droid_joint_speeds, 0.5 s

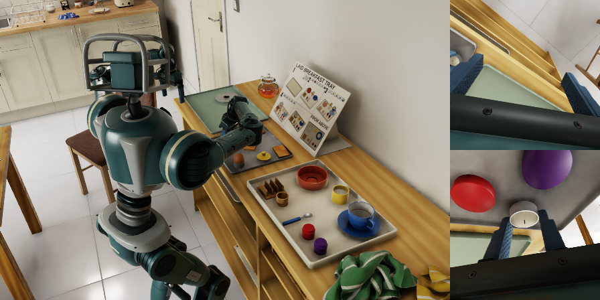R joints 80 -4 -90 49 -81 65 134, 538 134 30, -3 43 -90, -100 -8 -1, 37. L joints 103 66 -84 105 100 -105 41, 420 332 215, 0 0 -100, -1 100 0, 110. Torso joints 380. Base. Camera -550 -1000 976, 58 61 -55, 69 -72 -6

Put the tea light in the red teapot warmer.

[0.17, 0.57, 0.04, 0.69, 0.02, 0.08, 0.27, 0.68, 0.00, 0.00, 0.00, 0.00, 0.00, 0.00, 0.00, 0.00, 0.000, 0.000, 0.000, 0.000]
